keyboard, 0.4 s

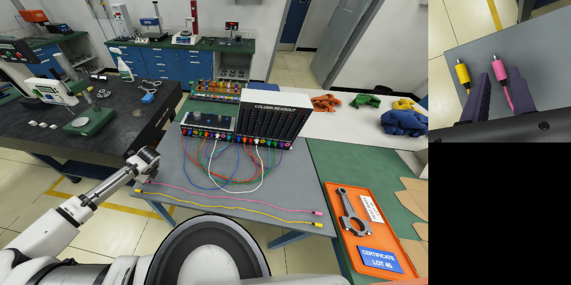R -328 621 335, -41 91 12, 30 1 95, 24. Base. Camera 670, 0 74 67, 100 0 0

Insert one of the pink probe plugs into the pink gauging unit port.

> a4 f12 q4
